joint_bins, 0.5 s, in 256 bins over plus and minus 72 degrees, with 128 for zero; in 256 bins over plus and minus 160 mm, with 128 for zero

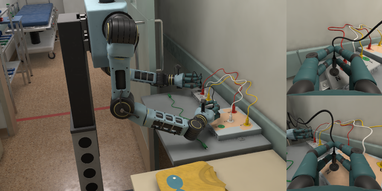R joints -9 -3 9 79 104 -58 -27, 478 -111 89, 70 71 2, 71 -70 1, 0, tips 19 -7 131, 19 8 132, -19 11 131, -19 -12 130. L joints -8 -4 13 78 112 -43 -32, 528 190 90, 91 -42 1, -42 -91 -1, 0, tips 18 6 132, 19 -8 132, -19 -12 131, -19 12 131. Torso joints 847. Base. Camera -62 -1286 750, 17 89 -42, 98 -21 -5

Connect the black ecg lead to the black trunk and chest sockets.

131 128 129 121 130 126 123 0 128 128 128 128 128 128 128 128 128 128 128 128 131 127 130 121 130 125 123 0 128 128 128 128 128 128 128 128 128 128 128 128 128 128 128 128
